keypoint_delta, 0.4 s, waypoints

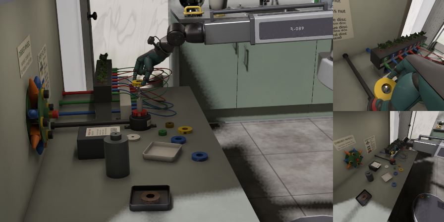R -115 499 1758, -34 90 -28, -58 3 82, 25, tips 15 14 122, 15 76 123, 7 32 70, -8 28 64, -17 31 57. Camera 1486, -1 33 94, 100 2 0

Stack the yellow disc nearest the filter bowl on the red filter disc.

R501553499491501512508500488t501517497i502480497m500500500r500500499l501500501
